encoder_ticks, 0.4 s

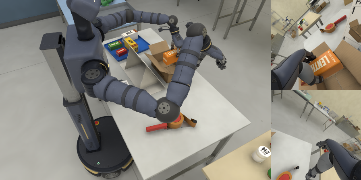R joints 93 44 -59 98 67 -98 46, 586 -217 445, 0 0 -100, 100 0 0, 96, tips 15 -12 123, 21 106 124, 4 106 125, -13 107 122, -28 104 102. L joints 76 45 -77 76 107 -65 -50, 604 201 202, 0 1 -100, -26 96 1, 52, tips 15 -7 124, 21 -74 126, 4 -74 125, -13 -75 121, -28 -88 110. Torso joints 711. Base. Camera 155 -809 1024, 10 66 -75, 98 -18 -3
3105,2543,1372,3158,2808,931,2569,96,15,-12,123,21,106,124,4,106,125,-13,107,122,-28,104,102,2918,2556,1170,2914,3267,1304,1476,52,15,-7,124,21,-74,126,4,-74,125,-13,-75,121,-28,-88,110,711,0,0,2048

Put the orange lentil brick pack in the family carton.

3105,2544,1372,3158,2808,931,2569,96,15,-12,123,21,106,124,4,106,125,-13,107,122,-28,104,102,2895,2530,1174,2869,3275,1302,1445,37,16,-45,117,20,-53,120,5,-62,121,-13,-71,121,-28,-89,110,711,0,0,2048
